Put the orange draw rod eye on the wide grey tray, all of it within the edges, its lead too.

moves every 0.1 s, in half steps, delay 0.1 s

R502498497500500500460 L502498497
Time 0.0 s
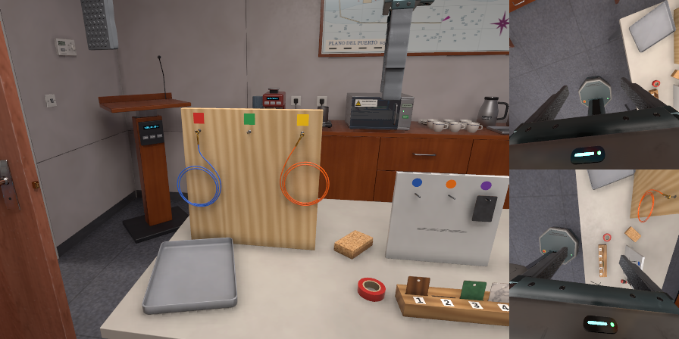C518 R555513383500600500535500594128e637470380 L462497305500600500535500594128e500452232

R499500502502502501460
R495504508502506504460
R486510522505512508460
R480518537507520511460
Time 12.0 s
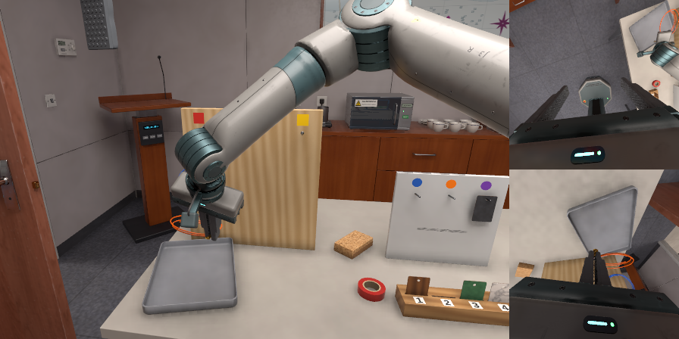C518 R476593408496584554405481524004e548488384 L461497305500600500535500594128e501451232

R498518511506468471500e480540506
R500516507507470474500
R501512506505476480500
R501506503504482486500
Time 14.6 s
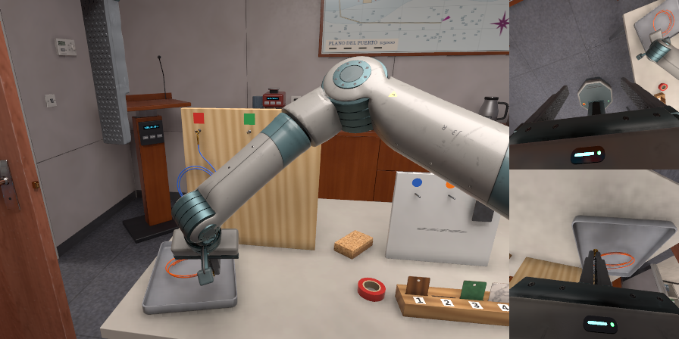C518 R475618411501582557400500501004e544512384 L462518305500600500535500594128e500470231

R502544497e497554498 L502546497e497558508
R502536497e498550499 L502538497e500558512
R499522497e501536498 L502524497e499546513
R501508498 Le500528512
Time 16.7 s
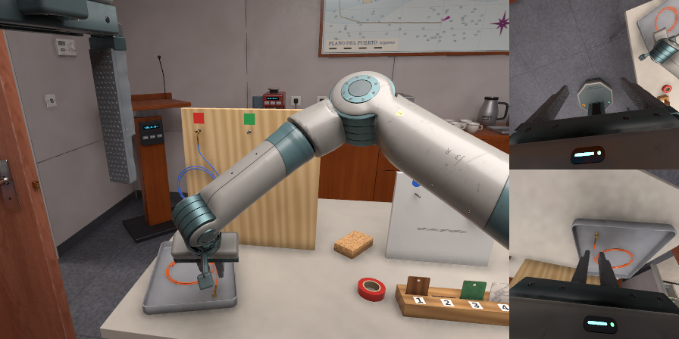C518 R475617410500582557400500500022e547517383 L462527305500600500535500594128e501481232

R501422479e520486503 L502498497
R502442485
R502462489
R501480491
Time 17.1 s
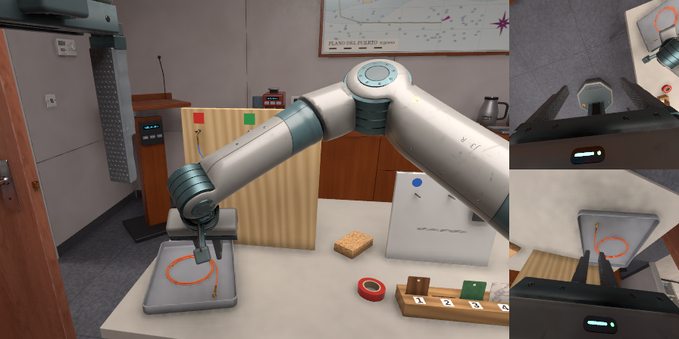C518 R475603407500582557400500500022e552513383 L462527305500600500535500594128e501481232

R501490494
hold
hold
hold
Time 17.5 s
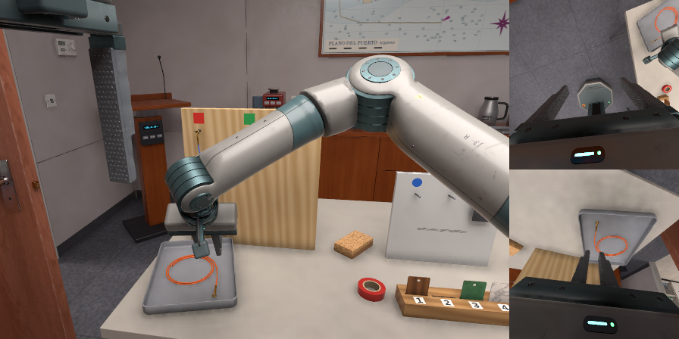C518 R475601406500582557400500501022e552512383 L462527305500600500535500594128e501481232

hold
hold
hold
hold
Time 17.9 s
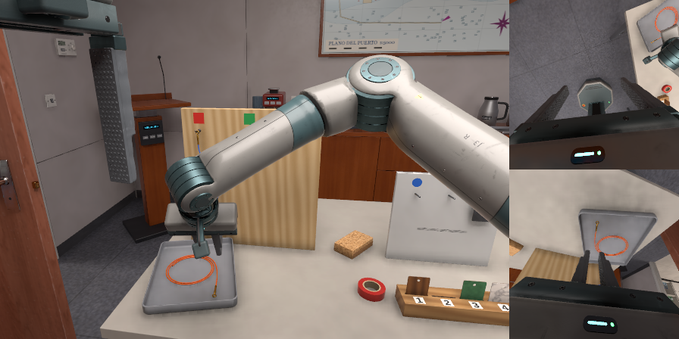C518 R475601406501582557400500501022e552512383 L462527305500600500535500594128e501481232

hold
hold
hold
hold
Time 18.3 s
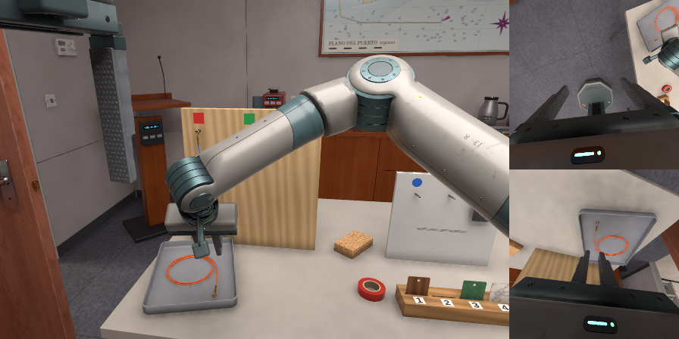C518 R475601406501582557400500501022e552512383 L462527305500600500535500594128e501481232

done
